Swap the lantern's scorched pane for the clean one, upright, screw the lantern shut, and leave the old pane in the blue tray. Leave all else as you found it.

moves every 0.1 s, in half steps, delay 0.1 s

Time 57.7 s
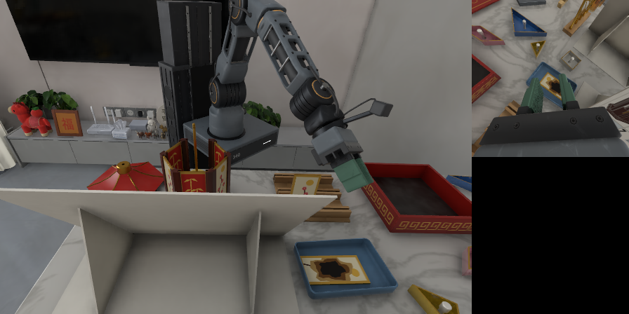C534 R557573339541556428434464434030e507506444

R454464547514438495500
R440466559523430498500
R436478563531430504500
R440500559535442509500
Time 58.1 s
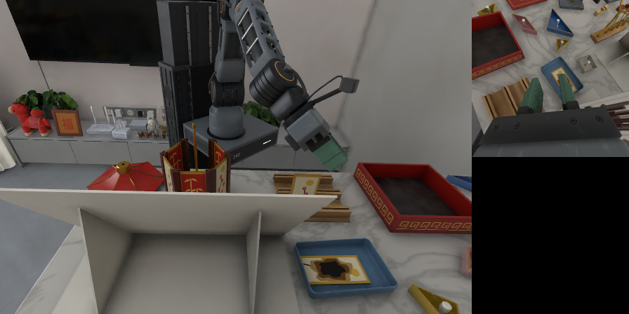C534 R547566350568561460468476409030e498504447

R449520551533456510500
R471536537529470509500
R493546519524480505500
R504538507514488504500
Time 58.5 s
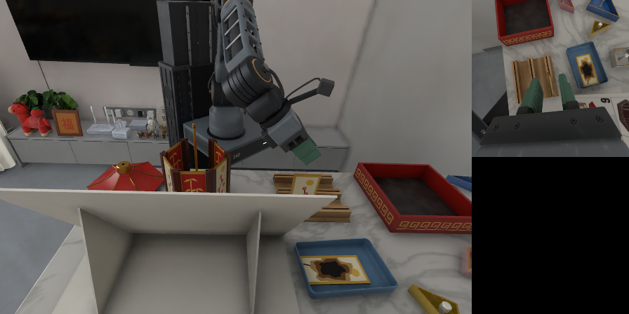C534 R538571359571570495496496400030e495505442

hold
hold
R500500500
hold
R506514500
